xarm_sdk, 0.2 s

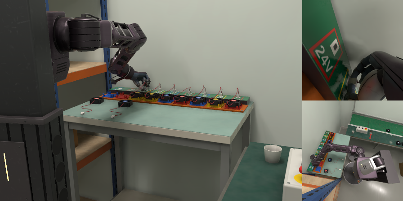R 630 -221 26, -6 -62 -78, 95 -27 14, 2, tips 13 29 90, 16 50 92, 5 36 58, -8 34 51, -18 34 46. Base. Camera -884 -584 379, 94 22 -25, 22 -98 -3
arm.set_servo_cartesian([630.5, -220.5, 26.2, 169.8, 37.5, 67.9])
arm.set_gripper_position(21)
arm.move_thumb(13.4, 28.6, 89.5)
arm.move_index(15.7, 50.2, 92.0)
arm.move_middle(5.4, 36.2, 57.9)
arm.move_ring(-8.0, 34.0, 51.1)
arm.move_little(-18.3, 33.9, 45.7)
base.move(0.0, 0.0, 0.0)

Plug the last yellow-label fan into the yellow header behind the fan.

arm.set_servo_cartesian([631.1, -220.4, 29.3, 169.8, 37.6, 67.8])
arm.set_gripper_position(103)
arm.move_thumb(14.9, 23.9, 90.6)
arm.move_index(14.2, 54.5, 91.7)
arm.move_middle(5.4, 37.2, 63.9)
arm.move_ring(-8.0, 34.0, 53.1)
arm.move_little(-18.2, 34.1, 47.2)
